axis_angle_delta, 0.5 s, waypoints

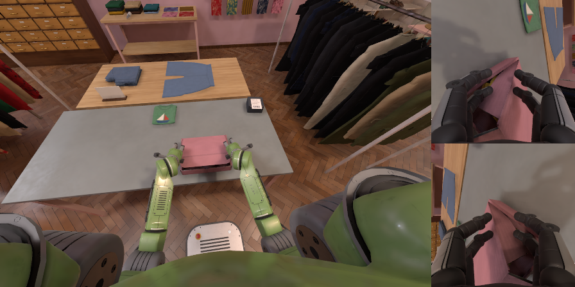R 526 -148 135, 70 0 -72, -66 -38 -65, 37, tips 19 -26 146, 18 27 147, -18 27 147, -18 -27 147. L 529 150 136, 70 0 -72, 66 -38 65, 37, tips 18 26 146, 18 -27 147, -18 -26 147, -18 27 147. Base. Camera 101 -9 831, 55 -7 -83, -12 -99 0

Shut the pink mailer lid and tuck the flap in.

right position: -0.4 -0.5 3.0; rotation: 0.28 0.89 -0.36 5.1; gripper: 6.9; thumb: 0.0 -1.6 0.0; index: 0.0 1.6 0.0; middle: 0.0 1.9 -0.2; ring: 0.0 -1.7 0.0
left position: 0.1 0.0 -0.1; rotation: 0.23 0.77 0.59 0.1; gripper: 3.7; thumb: 0.0 0.0 0.0; index: 0.0 0.0 0.0; middle: 0.0 0.3 -0.1; ring: 0.0 -0.2 0.0
base: 0.0 0.0 0.0
